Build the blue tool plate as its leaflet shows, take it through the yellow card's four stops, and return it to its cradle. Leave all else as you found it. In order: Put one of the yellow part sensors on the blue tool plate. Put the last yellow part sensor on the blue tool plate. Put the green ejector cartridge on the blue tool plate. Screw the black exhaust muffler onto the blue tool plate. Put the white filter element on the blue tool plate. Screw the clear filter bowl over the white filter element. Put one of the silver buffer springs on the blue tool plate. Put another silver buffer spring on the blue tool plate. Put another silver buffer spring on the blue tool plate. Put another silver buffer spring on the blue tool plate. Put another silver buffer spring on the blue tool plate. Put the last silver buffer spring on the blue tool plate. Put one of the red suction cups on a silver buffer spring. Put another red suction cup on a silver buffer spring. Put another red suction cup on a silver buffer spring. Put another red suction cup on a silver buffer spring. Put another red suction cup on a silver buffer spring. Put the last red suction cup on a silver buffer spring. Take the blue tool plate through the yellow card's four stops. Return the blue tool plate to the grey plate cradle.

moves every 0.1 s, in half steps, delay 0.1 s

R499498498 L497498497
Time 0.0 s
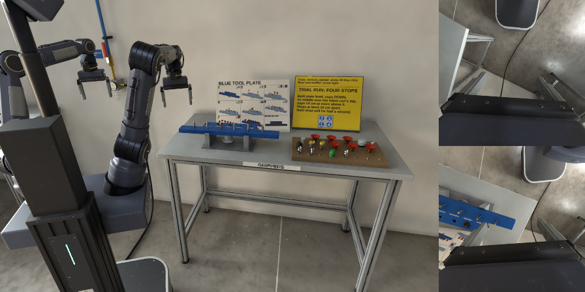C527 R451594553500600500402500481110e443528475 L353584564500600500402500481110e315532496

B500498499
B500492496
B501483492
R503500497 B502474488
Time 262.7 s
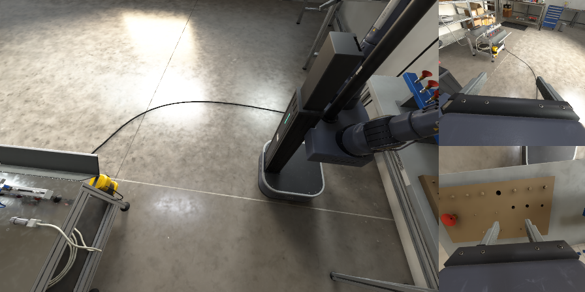C560 R734659280500600502514498599056e679566322 L618610522411541480478500598110e677560460

R486514390
R487514392
R487514394
R486514393497500499500
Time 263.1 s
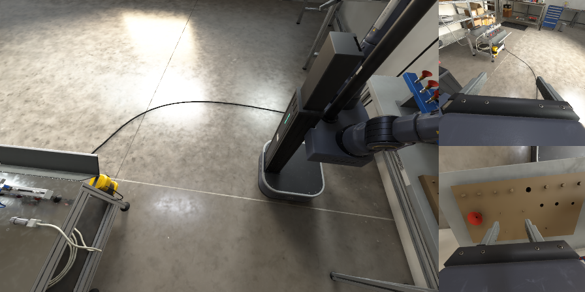C560 R731662258500600501514499599056e688573314 L618610522411541480478500598110e677560460

R486516397
R488518415
R491522442
R495522470e517526482
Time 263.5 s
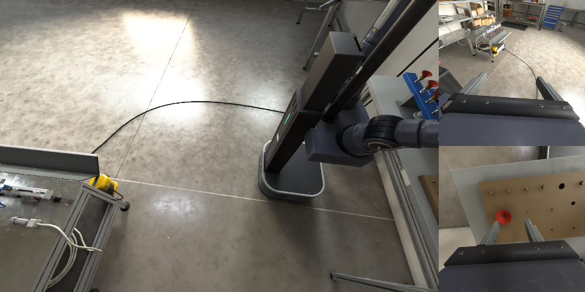C560 R729665237500600501514499599056e694583302 L618610521411541480478500598110e677560460

R496520491
R500514500
R499508503
hold
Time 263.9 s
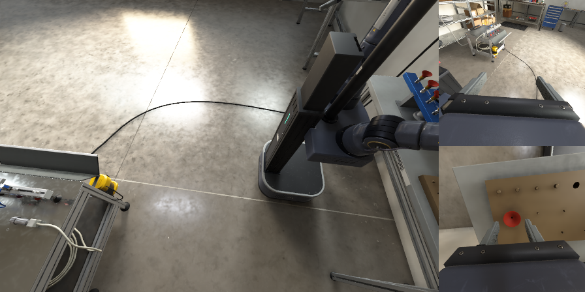C560 R728670233500600500514500599056e697587300 L619610522411541480478500598110e677560460

hold
R498498501
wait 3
R498498504
hold
R498498501
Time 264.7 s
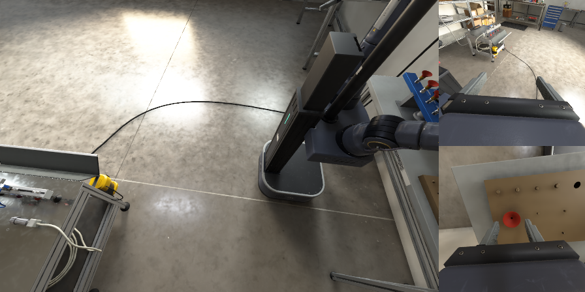C560 R728670233500600500514500599056e696587300 L618610522411541480478500598110e677560460

hold
R498502501
R498512501
R498524501
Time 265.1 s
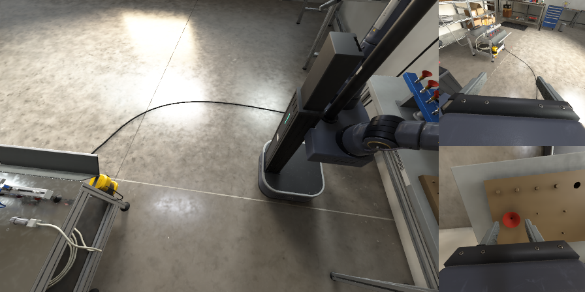C560 R728671233500600500514500599056e696587300 L618610522411541480478500598110e677560460

R500536500
R498542501
R498534501
R498520501
